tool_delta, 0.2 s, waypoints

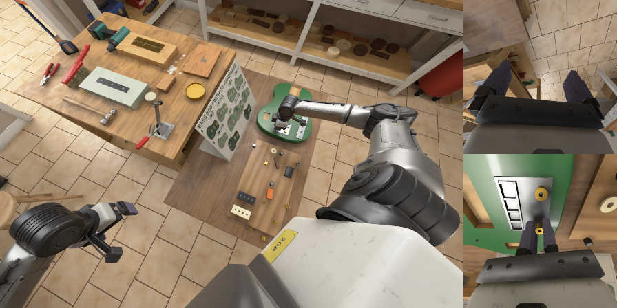R 253 738 430, 0 100 0, -19 0 -98, 14. L -338 493 -31, 0 100 0, -75 0 -66, 94. Base. Camera 807, 0 94 34, 100 0 0

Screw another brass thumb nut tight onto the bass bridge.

R500500504500500500486 L500500500 B500500500
